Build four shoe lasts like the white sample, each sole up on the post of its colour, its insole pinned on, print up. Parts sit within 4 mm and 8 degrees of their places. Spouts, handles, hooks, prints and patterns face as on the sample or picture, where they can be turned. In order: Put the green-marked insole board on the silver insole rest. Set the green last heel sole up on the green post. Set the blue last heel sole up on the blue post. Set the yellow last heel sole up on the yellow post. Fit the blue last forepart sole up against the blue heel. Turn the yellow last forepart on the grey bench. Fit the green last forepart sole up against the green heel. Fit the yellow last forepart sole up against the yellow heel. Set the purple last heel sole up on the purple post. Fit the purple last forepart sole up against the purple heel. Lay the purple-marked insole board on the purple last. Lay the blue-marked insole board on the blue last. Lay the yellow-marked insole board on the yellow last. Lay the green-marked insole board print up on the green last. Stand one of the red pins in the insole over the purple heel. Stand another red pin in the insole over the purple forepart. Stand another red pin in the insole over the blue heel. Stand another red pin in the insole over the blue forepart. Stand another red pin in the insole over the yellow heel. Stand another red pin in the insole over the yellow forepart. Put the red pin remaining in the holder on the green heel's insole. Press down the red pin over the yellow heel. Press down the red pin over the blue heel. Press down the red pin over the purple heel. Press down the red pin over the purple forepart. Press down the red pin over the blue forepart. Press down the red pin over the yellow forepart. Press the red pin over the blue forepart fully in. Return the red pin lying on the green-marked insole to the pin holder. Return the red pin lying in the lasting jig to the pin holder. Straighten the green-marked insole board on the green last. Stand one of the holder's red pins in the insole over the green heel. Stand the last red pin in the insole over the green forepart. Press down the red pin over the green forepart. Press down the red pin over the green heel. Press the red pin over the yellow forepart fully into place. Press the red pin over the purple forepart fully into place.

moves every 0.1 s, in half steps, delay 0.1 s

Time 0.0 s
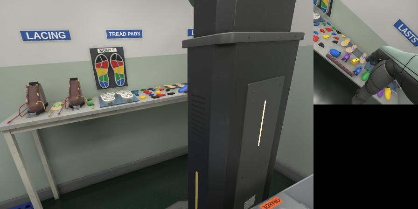C518 R620493523500600500452500588115t519487648i527625649m505626650r484626645e589482447

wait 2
Ri501500500m501500500r500488501
Ri502500500m502500500r500451492
Ri503500500m502500500r502430465
Rm502500500r503442438
Rr503474446
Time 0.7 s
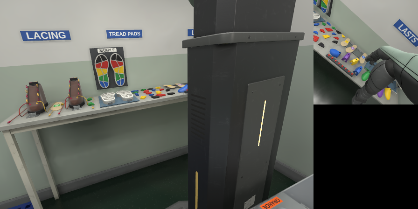C518 R620493523500600500452500588115t519487648i530625649m507626650r484562623e589482447

Rr501495471
Rr500500491
Ri500499500
R494502499503500499500t500504501i500494501m500496500
R483506498508502497500t500507501i500491501m500493500
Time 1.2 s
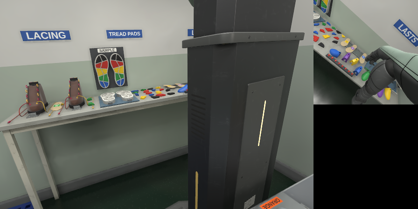C518 R620493523500600500452500588115t519487647i530624649m508626650r486549580e589482447

R457516496511502497500t500510501i500489500m500490500
R427528493513500496500t500510500i500490500m500490500
R402538494512494495500t500510500i500490500m500489500
R386544494507490495500t500510500i500490500m500489500
R379548498503488495500t500510500i500489500m500489500
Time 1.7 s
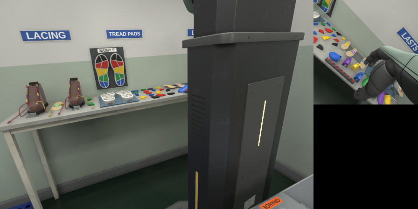C518 R602499522504599511451493587087t520502649i530607650m508610650r486549580e579498443

R379550498500486496500t500511500i500489500m500489500
R380548496499486497500t500511500i500490500m500489500
R380546496496486498500t500510500i500495500m500495500
R378546495495484497500t500503500i500497500m500495500
R378548495496484495500t500502500m500496500
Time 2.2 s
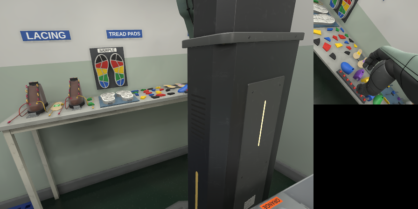C518 R569513521508599511440496580057t520518649i530593650m508595650r486549580e558513438

R380548496500486496500t500502500i500498500m500498500
R380548496502488496500t501514498i500493499m500494498r500500497
R386544494504488497500t500502500i501500500m500499500r500499500
R397540494505490498500r500500501
R420532494504492497500i500504500m500502501
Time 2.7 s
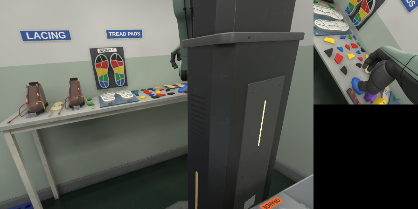C518 R539525520511599512431498572043t520526648i530588650m508589649r487548578e540523431

R449520498
R475510500502498501500
R491504500502498501500
hold
hold
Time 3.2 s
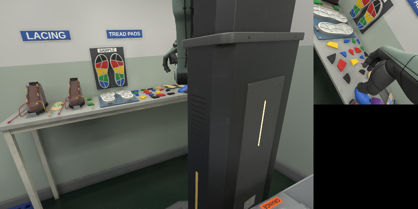C518 R526530520512598515428498569051t520521649i530592650m508591650r486549580e533526427

hold
B502500503
B507500510
B514500521
B521501532
B527501541
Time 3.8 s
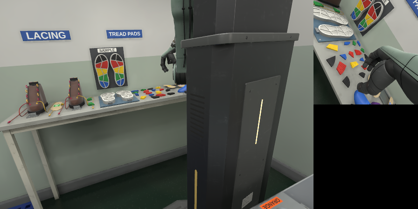C518 R520529522511598516426497567051t520521649i530592650m508591650r486549580e530526429

R495502502 B532501547
B536502553
B539502559
B541502561
B542502562
